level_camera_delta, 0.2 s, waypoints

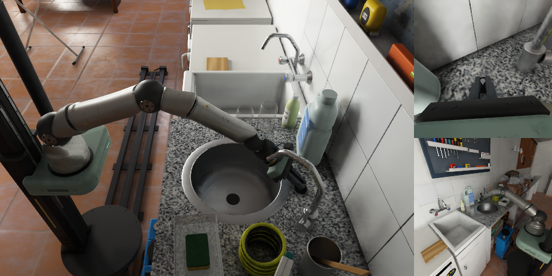R 320 829 610, 73 56 -39, -47 1 -88, 11. Base. Camera 863, 0 71 71, 100 0 0

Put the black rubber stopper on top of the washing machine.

R475479528501497504489 B500500500
